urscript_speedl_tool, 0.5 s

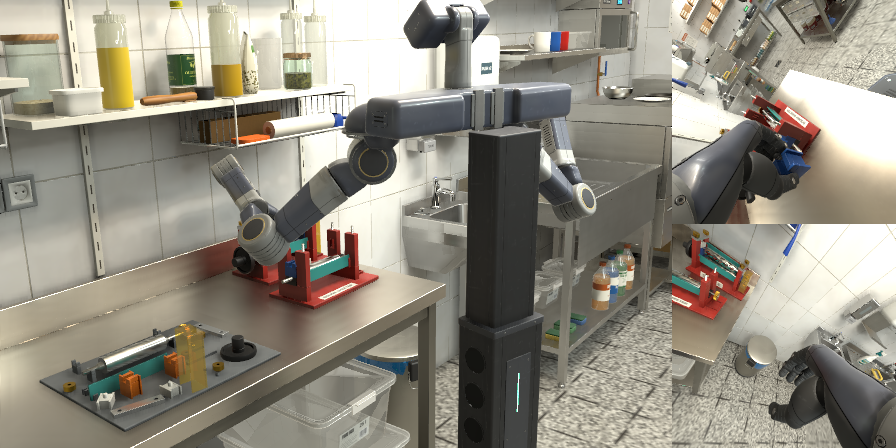R 511 407 2097, 0 100 0, -56 0 83, 39, tips 15 20 125, 21 74 125, 4 75 126, -12 74 122, -28 76 109. L -211 542 1861, -13 98 12, -82 -4 -57, 24, tips 17 -26 125, 21 -66 127, 3 -64 127, -12 -74 122, -28 -76 109. Base. Camera 768, -1 26 97, 100 3 0

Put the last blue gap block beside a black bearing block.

speedl(in_tool([-0.001, 0.000, 0.000, 0.00, 0.00, 0.00]), a=5) # right
rq_move(150) # right
set_thumb([0.000, 0.000, 0.000]) # right
set_index([0.000, 0.000, 0.000]) # right
set_middle([0.000, 0.000, 0.000]) # right
set_ring([0.000, 0.000, 0.000]) # right
set_little([0.000, 0.000, 0.000]) # right
speedl(in_tool([-0.082, -0.224, -0.020, -0.05, 0.00, -0.20]), a=5) # left
rq_move(231) # left
set_thumb([0.000, 0.000, 0.000]) # left
set_index([0.000, 0.000, 0.000]) # left
set_middle([0.000, 0.000, 0.000]) # left
set_ring([0.000, 0.000, 0.000]) # left
set_little([0.000, 0.000, 0.000]) # left
set_base([0.000, 0.000, 0.000])
